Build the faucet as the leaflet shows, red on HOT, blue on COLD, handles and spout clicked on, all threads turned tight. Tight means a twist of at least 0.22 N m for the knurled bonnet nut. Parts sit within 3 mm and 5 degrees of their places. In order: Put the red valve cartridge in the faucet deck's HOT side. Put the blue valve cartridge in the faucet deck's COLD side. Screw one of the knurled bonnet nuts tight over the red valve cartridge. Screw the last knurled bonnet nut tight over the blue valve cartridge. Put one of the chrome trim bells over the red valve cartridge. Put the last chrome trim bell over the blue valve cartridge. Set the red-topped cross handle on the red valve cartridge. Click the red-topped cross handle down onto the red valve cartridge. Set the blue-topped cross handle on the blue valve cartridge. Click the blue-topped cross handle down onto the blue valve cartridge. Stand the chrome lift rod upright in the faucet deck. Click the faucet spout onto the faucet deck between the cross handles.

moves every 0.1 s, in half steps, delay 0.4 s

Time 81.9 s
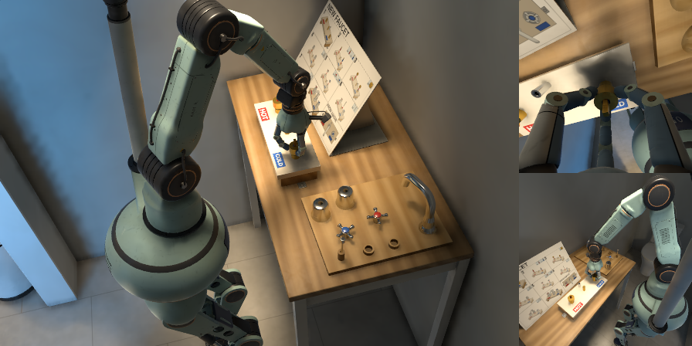C548 R505805545500600500440499420028t500478646i520512646m481511646e464675510

R500496500500498500500t500511495i486491493m513492493
R500496500500496500500t500499500i499500500m501500500
R500496500500492500500t500498500i502501500m498501500
R500496500500486500500t500496500i503502500m497502500
R500498500500464500500t500496500i503501500m497502500
R500500500500436500500
R500500500500410500500
R500500500500392500500t500499500i501500500m499501500
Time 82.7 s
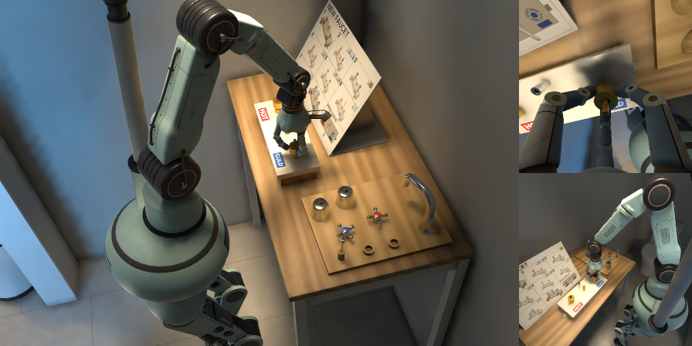C548 R505805545500600500445499416034t500476647i522513647m479512646e463675510

R500500500500384500500m499501500
R500500500502382501500m499501500
R500500500502382501500
R500500500500382500500m499500500
R500500500500382500500i501500500
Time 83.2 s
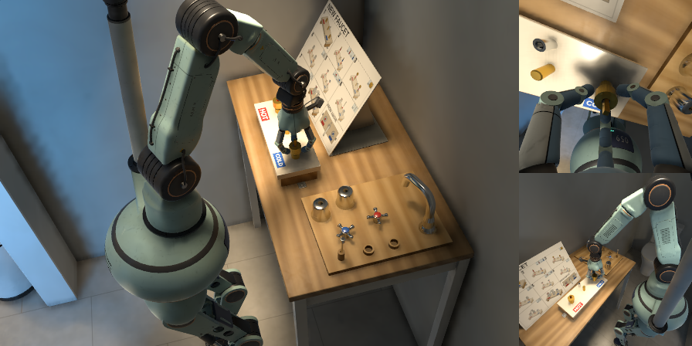C548 R505804545500600499527499404039t500472647i524514647m476514647e463675510

R500500500499382502500
R501500498500384500500
R500500500500384500500
R500500500500382500500
R500500500500380500500
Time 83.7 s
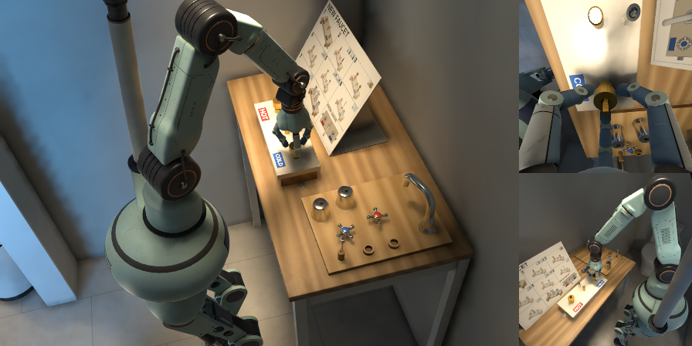C548 R505804545500600500598500482040t500472647i525514647m475514647e463674510

R500500500500384500500
R500500500499386502500
R500500500499402502500
R500500500500422500500
R500500500500454500500
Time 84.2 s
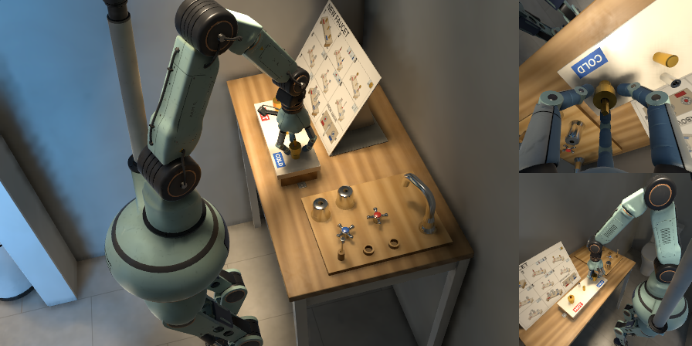C548 R505804545501600500569499573041t500472647i525514647m475514647e463674510

hold
hold
hold
hold
hold
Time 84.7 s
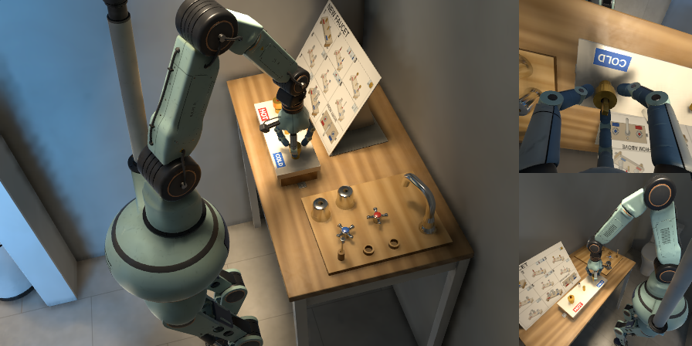C548 R505804545500600500506500600041t500472647i525514647m475514647e463675510

R500502500
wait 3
Rt500505500i495498500m504498500
hold
Rt500505500i495497500m504498500
Rt500501500i495497500m504498500
Ri499499500m504497500
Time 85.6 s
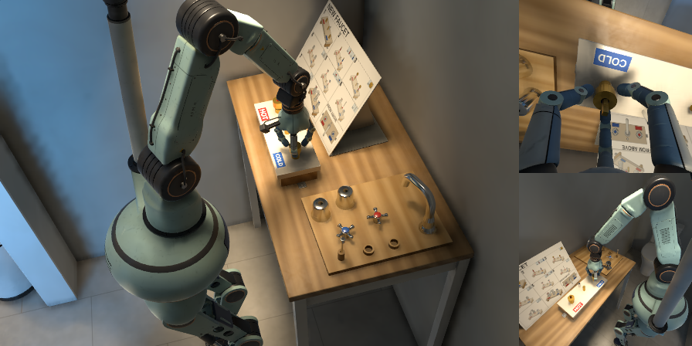C548 R505805545500600500506500600041t500472647i525514647m475514647e463675510

Rt500505498i494497497m505497498
Rt500514495i484491492m514492493
Rt500521490i476486485m523487486
R500500500500516500500t500517493i480489490m518490490
R500500500500546500500i481489490m518490490
R500500500500576500500
R500500500500600500500t500515493
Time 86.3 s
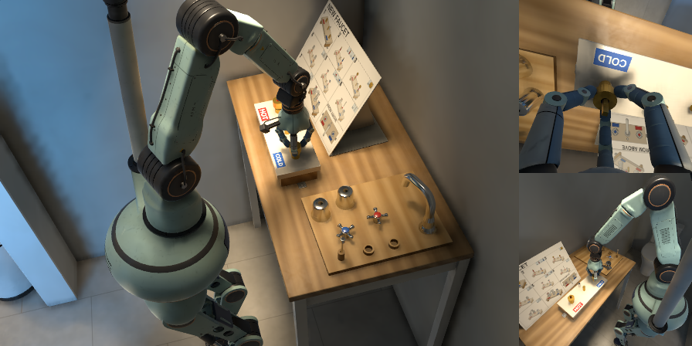C548 R505805545500600500506500600029t500477647i519511646m480511646e463675510

R500500500500612500500t500516493i479489489m519489490
R502500501500616500500t500518492i477487487m521487488
R502500501500618500500t500520490i474486484m524486485
R500500500498616499500t500521489m525486484
R500500500498616499500
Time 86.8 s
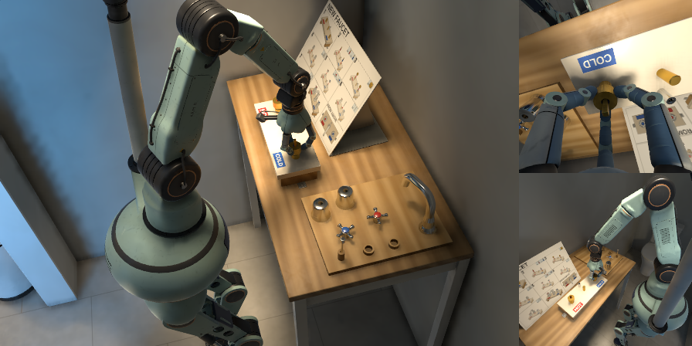C548 R505805545500600500572500570029t500478646i520511646m481511646e463675510

R502500501500616500500i473486484
R502498501501610498500t500518491i476487486m522487487
R502498501501596498500t500515493i479490489m518488490
R502500501500580500500t500518492i475490487m519485488
R502500501500568500500t500520491i472491485m520481486
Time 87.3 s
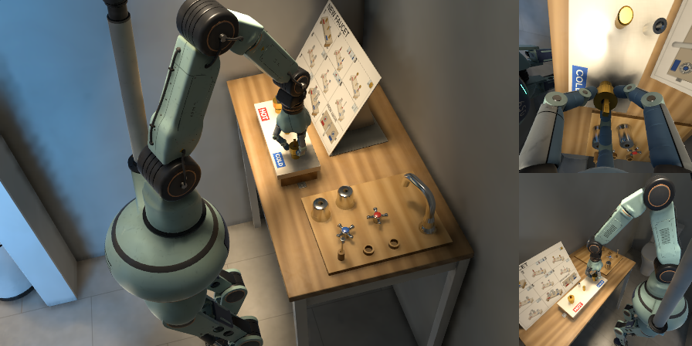C548 R505805545500600500595500468028t500478646i520510646m481512646e464675510

R500498500500556500500t500521490i471493485m520477485
R498498499500548500500i471496485m519475484
R499500497500536500500i471498485m518472484
Ri472500486m516470484
Ri472502487m515468484
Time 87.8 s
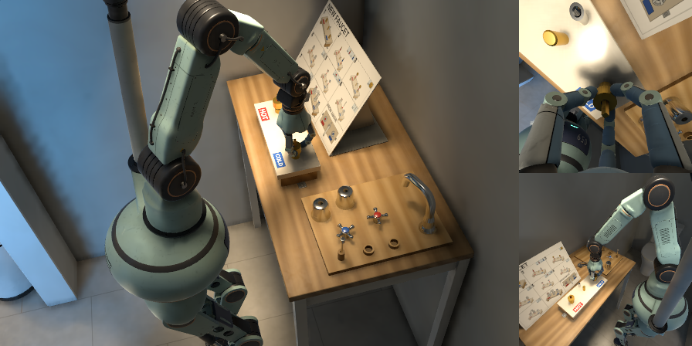C548 R506805546500600500550500413028t500478646i520504645m485518646e464675510

R495498498497502501500i472503487m515467484
Ri472504487m514466483
hold
Rt501521489i472505487m514465482
Rt500511495i485502495m511482492
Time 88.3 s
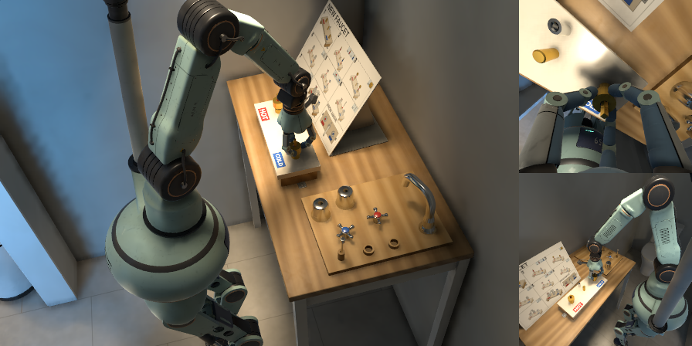C548 R506805546500600500536500407027t500478646i518503645m485519646e464675510

R495498498t500501500i500499500m501500500
R495496498t500498500i502500500m499501500
R495494498t500496500i503501500m496502500
R496482498t500490500i509508500m489502500
R498462499t500484500i514513500m484502501
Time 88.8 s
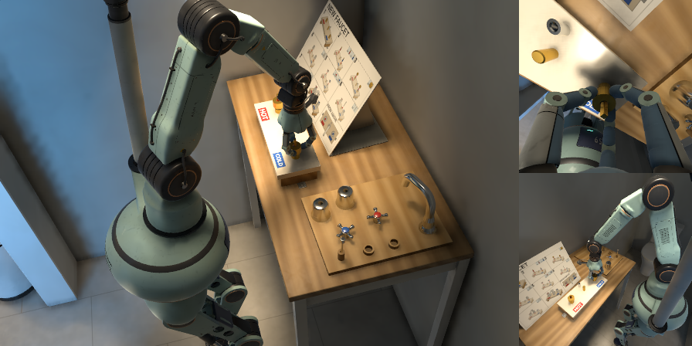C548 R506805546500600500536500407028t500477646i519505645m485519646e464675510

R506448492506498492500t500489500i512513500m487500501
R517446477515496476500t500495500i506508500m493498500
R535460452518494464500i500503500m497498500
R558482425517490457500
R576504409508488464500m499499500
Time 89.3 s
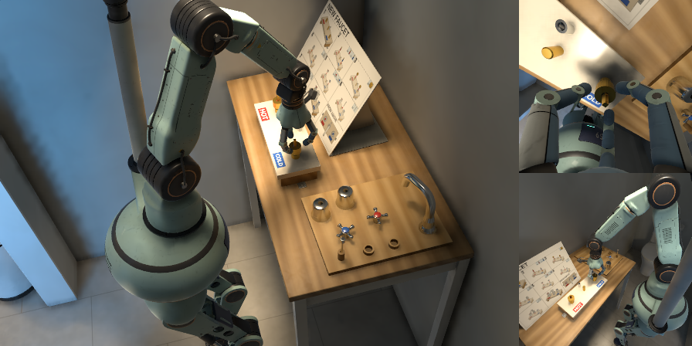C548 R506797545503600501536500407056t500463647i532515646m471521647e458672506

R586520403494488480500
R584534406486490498500
R580544411482490510500
R566546427484492515500
R545546450489494515500
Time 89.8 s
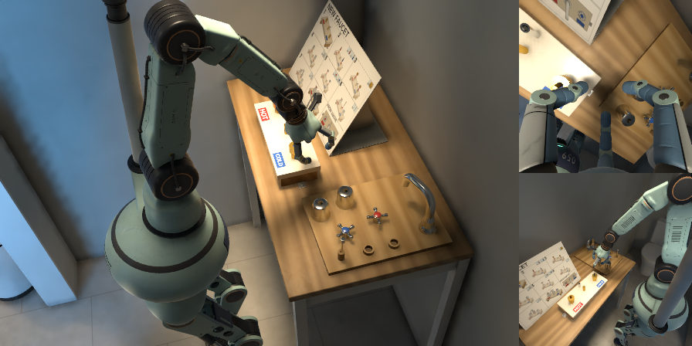C548 R523794525531594513544498410058t500463647i532518646m468519647e452668496

R523536473493496510500
R509518489
hold
hold
hold
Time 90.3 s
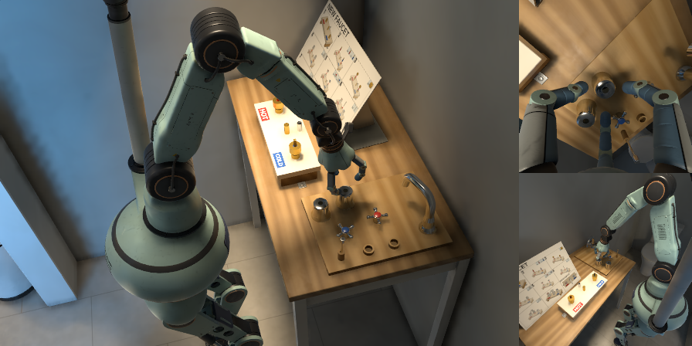C548 R538805508520598504551494414058t500463647i532518646m468518647e471676497

R501508503498494499500
R500520504498490499500
R499534502498492499500
R500544500
R500542500
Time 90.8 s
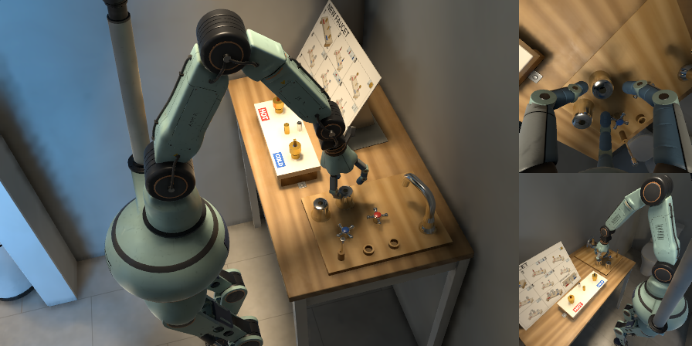C548 R538806508520598504552492415058t500463647i532518646m468518647e472677497

R500534500
R500520500
hold
hold
hold
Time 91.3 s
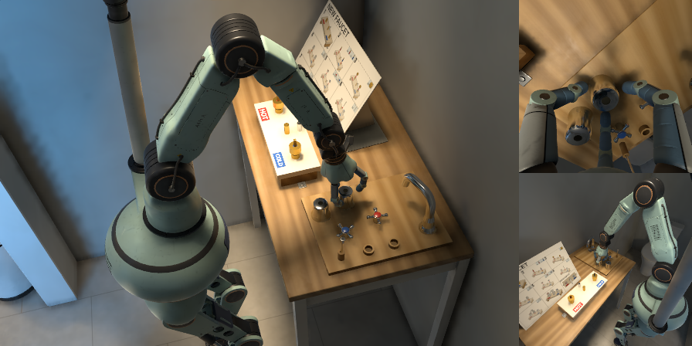C548 R538816509520598503555492417058t500463647i532518646m468518647e480681499

Rt500505500i496498501m504497500
hold
Rt500505500m504498500
Rt500505500i495498500m505498500
Rt500505500i495497500m505498500
Rt500505500i495497500m504498500
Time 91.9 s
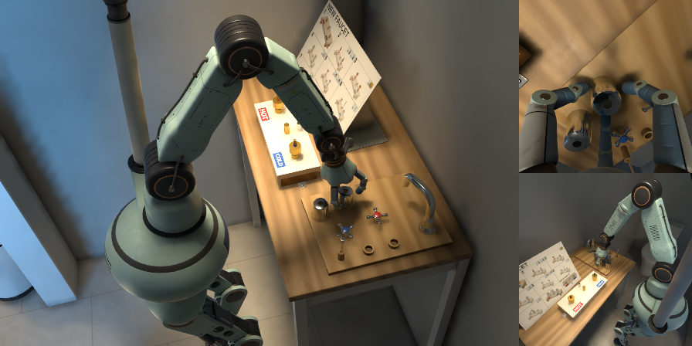C548 R538817508520598503555492417052t500466647i530517647m470517647e480682499

Rt500505500i495497500m504497500
Rt500502499i496498498m503498499
Rt500507497i490494496m509494496
Rt500512495i484491492m515491493
R498488504t500514495i483490492m517490492
R493464510499498502500t500513495i484491493m516491493
